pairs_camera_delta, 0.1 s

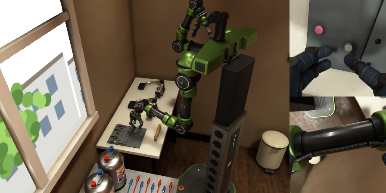R 408 -420 1790, 5 82 57, -71 -38 60, 126, tips 0 -75 146, 12 74 147, -12 74 147. L -62 243 2002, 9 81 57, -98 -1 17, 17, tips 0 18 145, 12 -17 146, -12 -17 147. Base. Camera 2261, -5 -82 -58

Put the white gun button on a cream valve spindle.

R: position x=+0 y=+0 z=+0 | L: position x=-20 y=+20 z=+6 rotation rx=+0.0 ry=-0.1 rz=+0.2 grip=+1 thumb thumb_x=+0 thumb_y=+0 thumb_z=+0 index index_x=+0 index_y=+0 index_z=+0 middle middle_x=+0 middle_y=+1 middle_z=+0 | base forward=+0 left=+0 turn_left=+0.0
